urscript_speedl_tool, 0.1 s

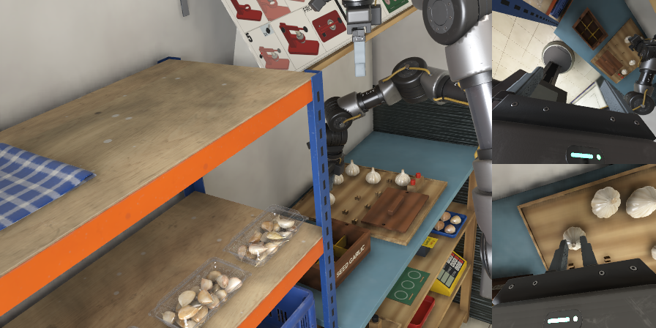R 155 895 1518, -14 99 10, 60 0 80, 24. L 199 348 1103, 0 100 0, 17 0 99, 110. Base. Camera 1811, -6 45 89, 99 12 0

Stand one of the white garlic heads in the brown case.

speedl(in_tool([0.000, 0.000, 0.000, 0.00, 0.00, 0.00]), a=5) # right
rq_move(255) # right
speedl(in_tool([0.000, 0.000, 0.000, 0.00, 0.00, 0.00]), a=5) # left
rq_move(0) # left
set_base([0.000, 0.000, 0.00])
